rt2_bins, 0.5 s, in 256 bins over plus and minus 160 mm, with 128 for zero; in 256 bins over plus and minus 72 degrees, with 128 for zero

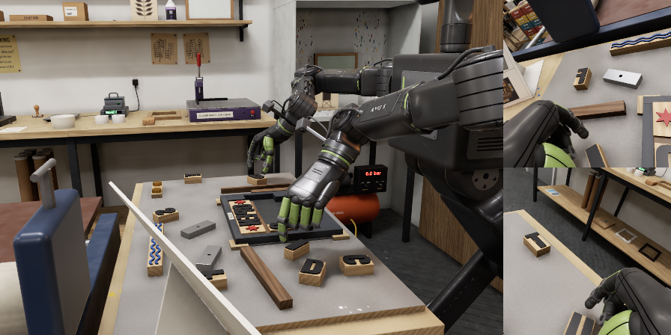R 423 -288 62, 31 13 -94, 41 -91 0, 34, tips 15 13 124, 15 80 126, 6 43 74, -10 41 66, -22 39 60. L 440 184 62, 9 -15 -98, -82 -58 1, 40, tips 15 -9 125, 15 -84 125, 6 -43 74, -10 -40 66, -21 -39 60. Base. Camera 656 906 386, -17 -95 -26, -98 18 -2

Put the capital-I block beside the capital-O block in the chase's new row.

0 128 128 128 128 128 128 165 128 128 128 128 128 128 128 128 128 128 128 128 128 128 128 129 128 111 128 128 129 149 128 128 128 128 128 128 128 128 128 128 128 128 128 128 128 128 128 128
